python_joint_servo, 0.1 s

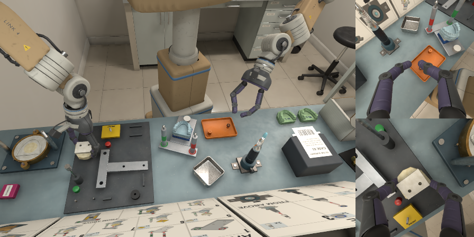R joints 61 67 -120 103 -35 -34 -93, 237 -475 36, 11 -18 -98, -85 -52 0, 63, tips 0 -41 146, 0 38 146. L joints 37 30 -78 98 -25 -30 142, 360 31 103, 32 -59 -74, -88 -48 0, 12, tips 0 15 146, 0 -14 147. Torso joints 708. Base. Camera 677 -377 630, -55 30 -78, 44 90 4
right.servo_j([1.069, 1.164, -2.087, 1.792, -0.612, -0.585, -1.631])
right.gripper.move(0.063)
right.move_thumb(0.000, -0.041, 0.146)
right.move_index(0.000, 0.038, 0.146)
left.servo_j([0.650, 0.527, -1.364, 1.710, -0.440, -0.519, 2.485])
left.gripper.move(0.012)
left.move_thumb(0.000, 0.015, 0.146)
left.move_index(0.000, -0.014, 0.147)
torso.move(0.708)
base.move(0.000, 0.000, 0.000)

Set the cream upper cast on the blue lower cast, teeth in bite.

right.servo_j([1.071, 1.165, -2.087, 1.794, -0.614, -0.586, -1.631])
right.gripper.move(0.048)
right.move_thumb(0.000, -0.017, 0.141)
right.move_index(0.000, 0.003, 0.136)
left.move_index(0.000, -0.015, 0.147)
